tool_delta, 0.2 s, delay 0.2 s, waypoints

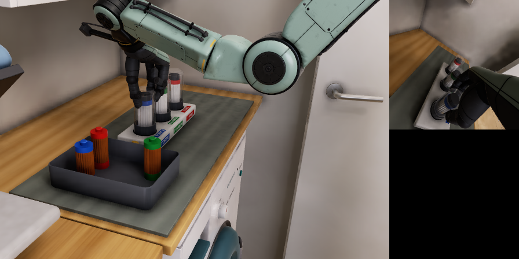R -112 331 939, 0 100 0, 50 0 86, 46, tips 15 23 148, 31 88 150, 8 88 150, -14 52 67. Camera 474, 2 41 91, 100 -4 0

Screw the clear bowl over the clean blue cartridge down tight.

R500500500500500499486t520544485i497478494m499479493r500499500
